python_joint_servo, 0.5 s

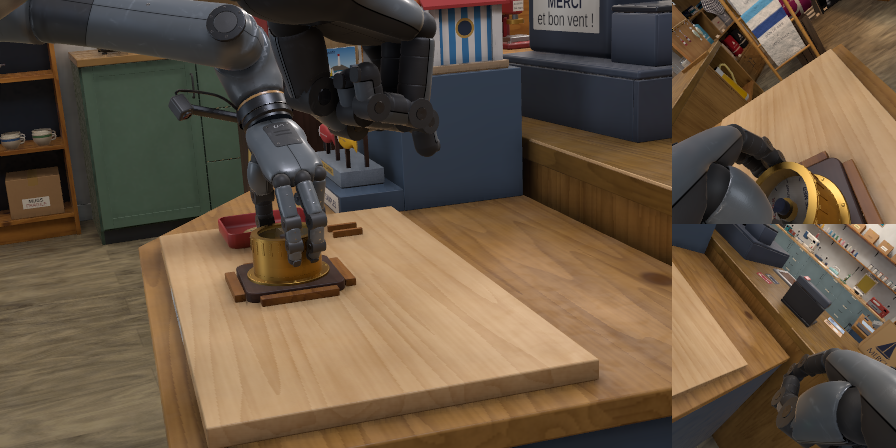R joints 59 87 -28 109 -87 74 -161, 516 -192 1085, 8 3 -100, 92 37 9, 0, tips 35 77 95, 30 110 120, 6 40 65, -13 38 60. L joints 96 89 -98 101 139 -57 -61, 549 285 909, 0 0 -100, -26 97 0, 72, tips 19 -3 124, 28 -91 125, 6 -92 125, -13 -42 57. Torso joints 538. Camera 383 -698 1195, 22 94 -26, 97 -24 -7
right.servo_j([1.037, 1.527, -0.485, 1.910, -1.515, 1.291, -2.816])
right.gripper.move(0.000)
right.move_thumb(0.035, 0.077, 0.095)
right.move_index(0.030, 0.110, 0.120)
right.move_middle(0.006, 0.040, 0.065)
right.move_ring(-0.013, 0.038, 0.060)
left.servo_j([1.682, 1.557, -1.715, 1.762, 2.423, -0.997, -1.059])
left.gripper.move(0.072)
left.move_thumb(0.019, -0.003, 0.124)
left.move_index(0.028, -0.091, 0.125)
left.move_middle(0.006, -0.092, 0.125)
left.move_ring(-0.013, -0.042, 0.057)
torso.move(0.538)

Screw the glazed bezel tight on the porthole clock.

right.servo_j([1.033, 1.529, -0.484, 1.911, -1.514, 1.288, -2.817])
right.move_ring(-0.013, 0.037, 0.060)
left.servo_j([1.560, 1.204, -1.537, 1.340, 2.455, -1.666, -1.861])
left.gripper.move(0.057)
left.move_thumb(0.014, -0.018, 0.124)
left.move_index(0.028, -0.085, 0.125)
left.move_middle(0.006, -0.084, 0.124)
left.move_ring(-0.013, -0.043, 0.057)
